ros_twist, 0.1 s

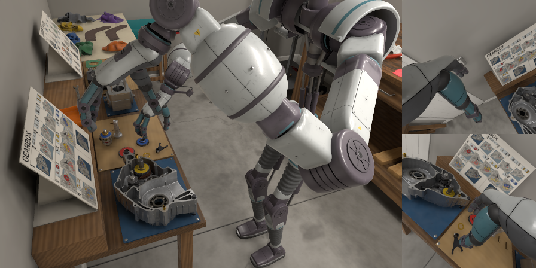R 584 -130 131, 4 1 -100, 97 24 4, 83, tips 21 8 154, 30 109 155, 6 114 154. L 729 302 521, 0 0 -100, -100 0 0, 119, tips 22 14 152, 30 -130 154, 6 -130 154. Base. Camera 773 870 895, -29 -74 -61, -94 35 3

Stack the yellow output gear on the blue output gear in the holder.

right_twist: {linear: {x: 0.024, y: 0.040, z: 0.043}, angular: {x: -0.11, y: 0.06, z: 0.61}}
right_gripper: {position: 0.064}
right_thumb: {thumb_x: 0.000, thumb_y: 0.028, thumb_z: 0.000}
right_index: {index_x: -0.001, index_y: -0.033, index_z: 0.000}
right_middle: {middle_x: 0.000, middle_y: -0.038, middle_z: 0.000}
left_twist: {linear: {x: 0.000, y: 0.000, z: 0.000}, angular: {x: 0.00, y: 0.00, z: 0.00}}
left_gripper: {position: 0.119}
left_thumb: {thumb_x: 0.000, thumb_y: 0.000, thumb_z: 0.000}
left_index: {index_x: 0.000, index_y: 0.000, index_z: 0.000}
left_middle: {middle_x: 0.000, middle_y: 0.000, middle_z: 0.000}
cmd_vel: {linear: {x: 0.000, y: 0.000}, angular: {z: 0.00}}
